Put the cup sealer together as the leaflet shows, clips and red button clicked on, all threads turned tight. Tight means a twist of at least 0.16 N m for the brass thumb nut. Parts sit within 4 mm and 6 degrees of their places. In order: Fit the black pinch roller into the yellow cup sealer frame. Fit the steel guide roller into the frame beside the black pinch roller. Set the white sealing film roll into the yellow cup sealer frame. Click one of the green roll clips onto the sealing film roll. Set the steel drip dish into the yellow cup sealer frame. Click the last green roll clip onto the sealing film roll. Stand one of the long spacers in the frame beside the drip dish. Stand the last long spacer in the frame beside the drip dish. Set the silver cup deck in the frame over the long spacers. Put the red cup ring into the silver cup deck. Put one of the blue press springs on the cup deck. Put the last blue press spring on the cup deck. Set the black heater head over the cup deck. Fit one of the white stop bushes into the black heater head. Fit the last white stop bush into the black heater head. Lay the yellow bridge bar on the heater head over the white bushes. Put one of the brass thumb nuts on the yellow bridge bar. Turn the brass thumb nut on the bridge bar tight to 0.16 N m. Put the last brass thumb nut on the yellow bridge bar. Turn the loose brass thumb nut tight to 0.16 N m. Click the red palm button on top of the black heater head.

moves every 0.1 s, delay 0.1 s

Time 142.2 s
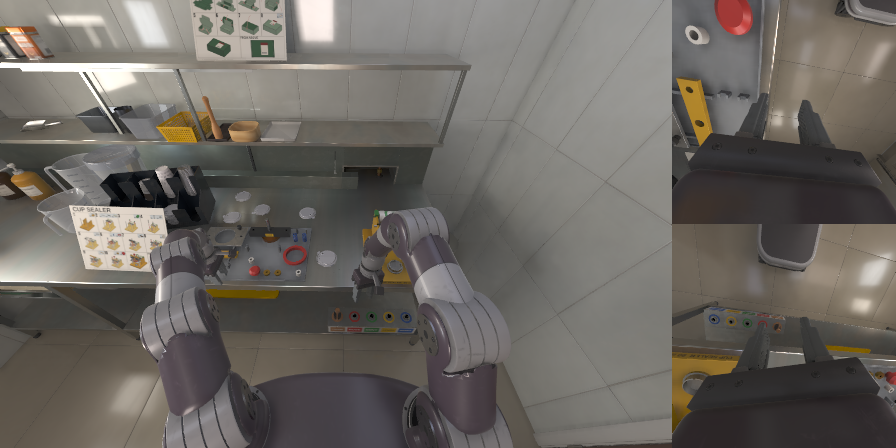C544 R520689351491598484407485465045e537575321 L385698375501600501497501400043e414601325

R446514525510493496500
R445514526511492497500
R446513525510492498500 L501498498
R465507516507495499500
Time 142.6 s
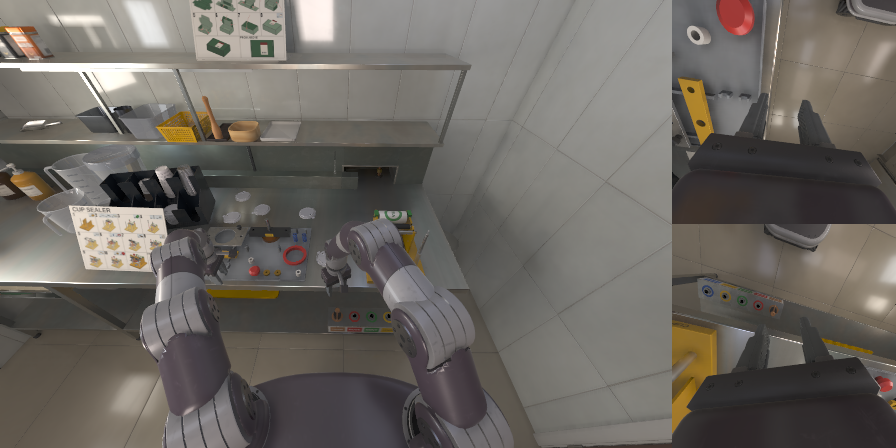C544 R496695361500600497411498454045e519584321 L385698375500600501498501400043e414601325

R487502505
hold
hold
hold
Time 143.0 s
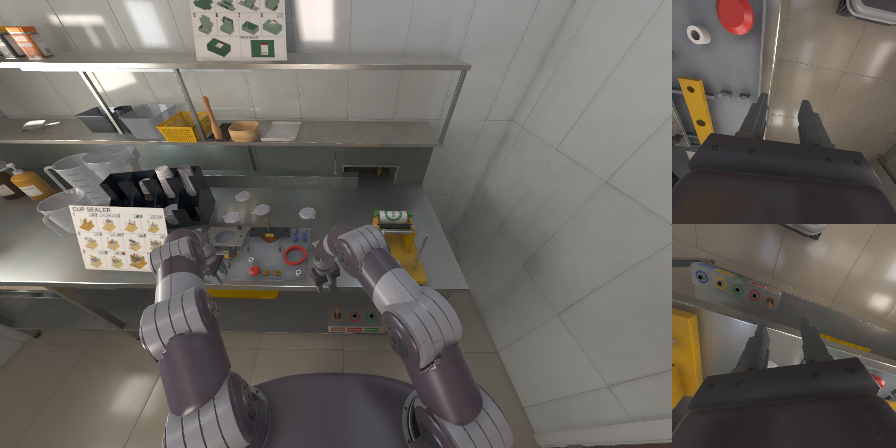C544 R490697364501600501412501452045e513589321 L385698375500600501497501400043e414601325

hold
R501499500 L501499499
R502499500
hold
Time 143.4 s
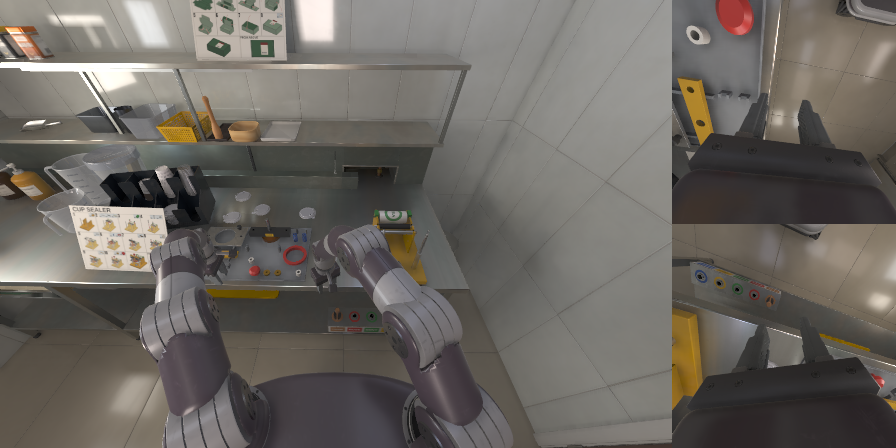C544 R490697364500600501412501452045e513589321 L385698375500600501497501400043e414601325

L502499499
hold
hold
B502501500
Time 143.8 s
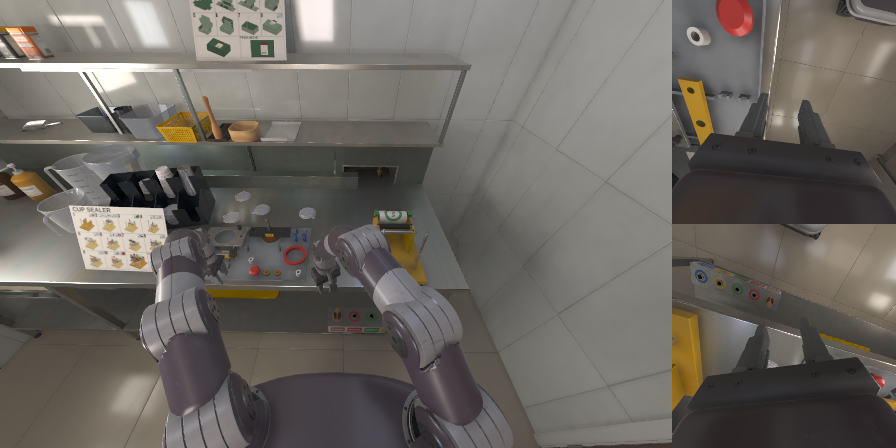C544 R490697365500600501412501452045e513589321 L385698375500600501497501400043e414601325

B509504500
R501500500 B520509500
B531515500
B540519500
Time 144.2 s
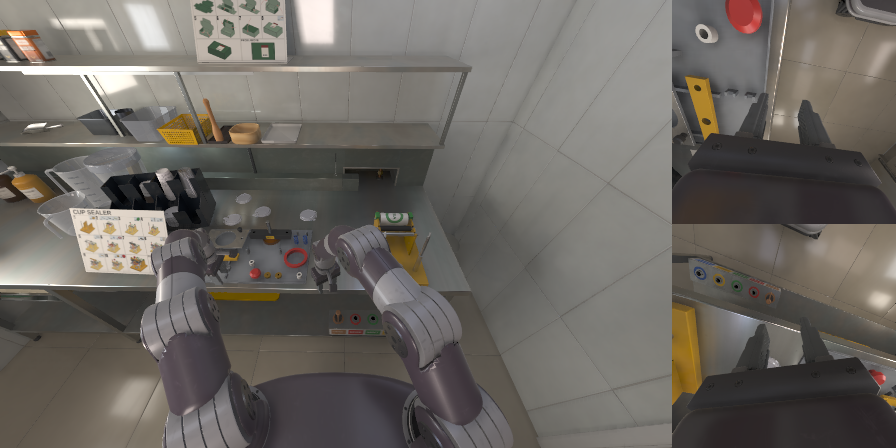C544 R490696366500600501412501452045e512589324 L384698376500600501497501400043e413602328

B548523501
B553525501
B556527500
B557527500
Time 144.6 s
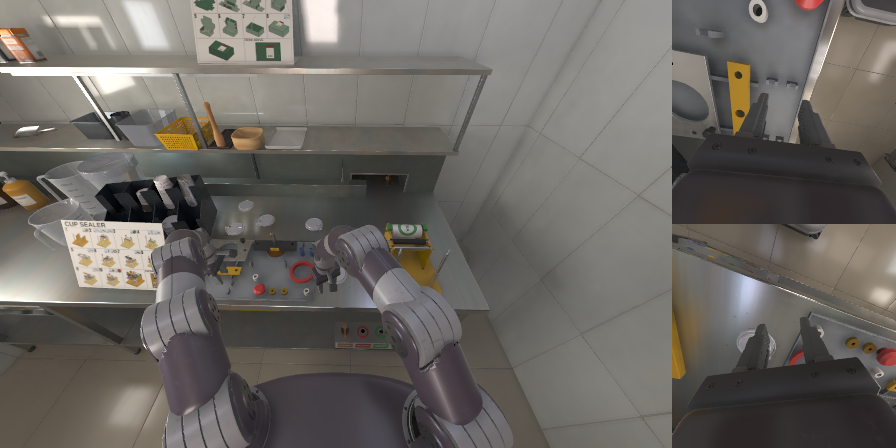C544 R490697365500600501412501452045e515589319 L385699375500600501497501400043e416602322

B557527500
B554525500
B549523500
B542520501
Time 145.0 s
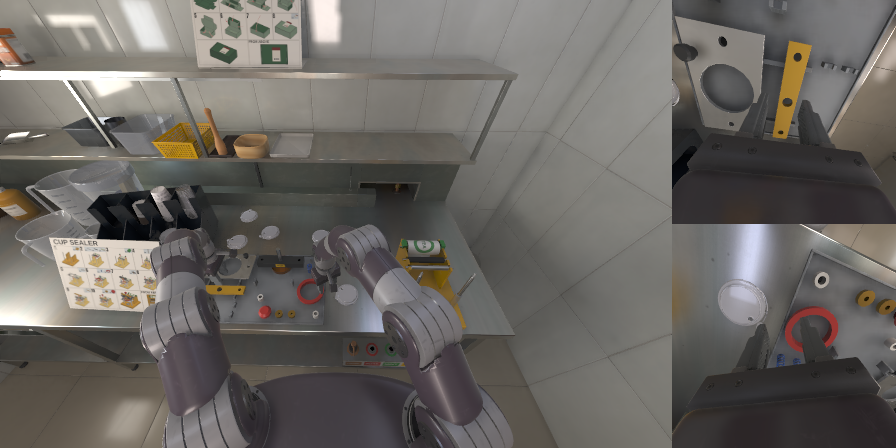C544 R491697364500600501412501452045e515589318 L385699375500600501497501400043e416601321

B533516501
B523510500
B512505500
hold
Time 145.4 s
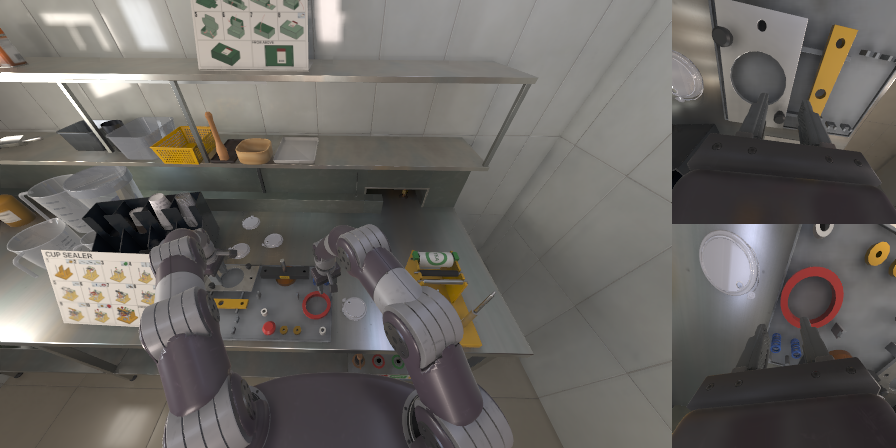C544 R491697363500600501412501452045e515588319 L386699374500600501497501400043e416600322

hold
hold
hold
hold
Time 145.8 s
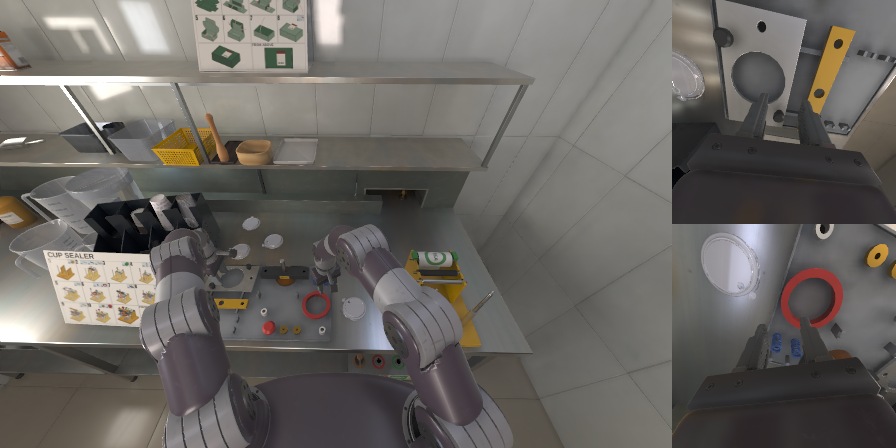C544 R490696365500600501412501452045e513589322 L385698375500600501497501400043e414601326

hold
hold
hold
hold
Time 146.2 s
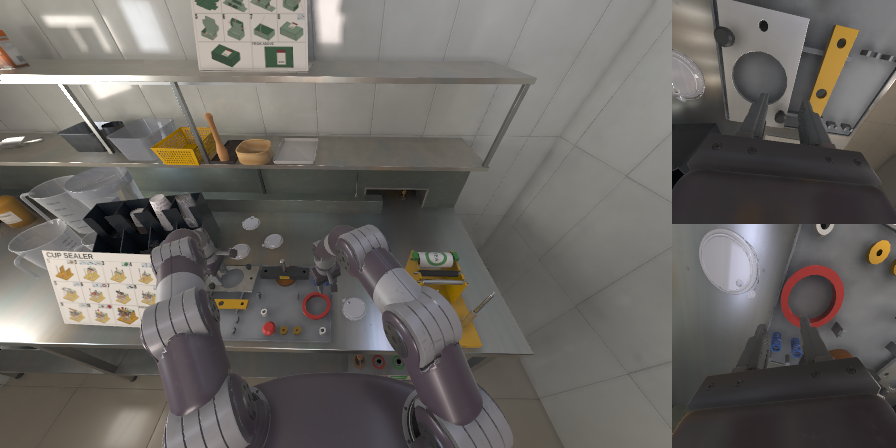C544 R490697364500600501412501452045e513589321 L385699375500600501497501400043e414601324

L501502498500500500486
L501521495
L500540492500500501500
L500543493
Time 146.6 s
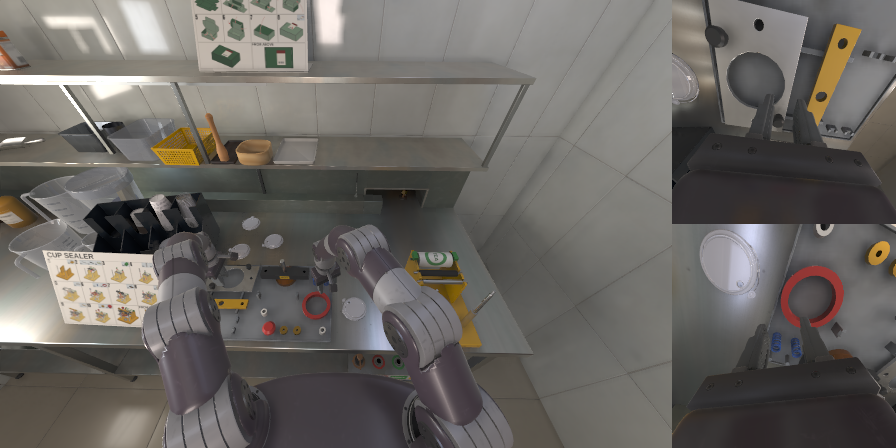C544 R490697365500600501412501452045e513589322 L385704374500600501497501400029e414604325

L501536495
L501523498
L501515499
L501506499
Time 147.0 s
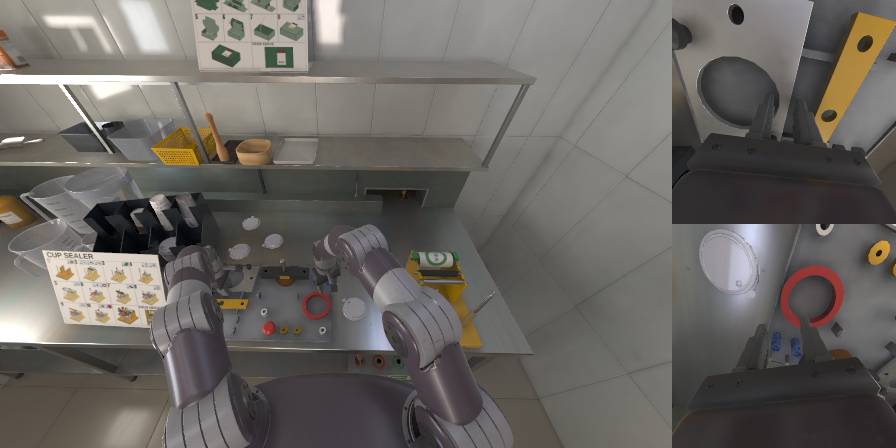C544 R490697365500600501412501452045e513589321 L385719373500600500497500400029e413616326

hold
L501499499
hold
hold
